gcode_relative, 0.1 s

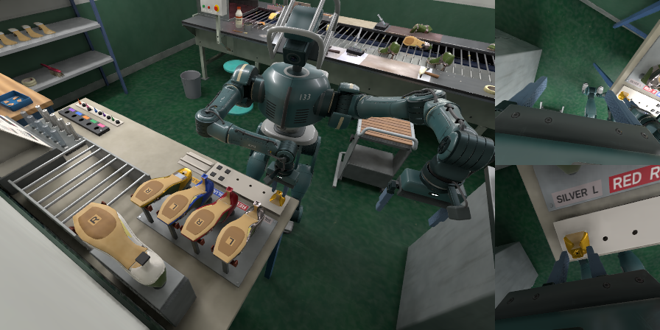R 387 64 877, 1 0 -100, -20 -98 0, 34. L 535 393 1127, 0 0 -100, 0 -100 0, 110. Base. Camera 970 127 1620, -65 -22 -72, -35 94 3

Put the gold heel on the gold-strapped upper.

T1 G91 G1 X-0.6 Y-0.1 Z-6.3
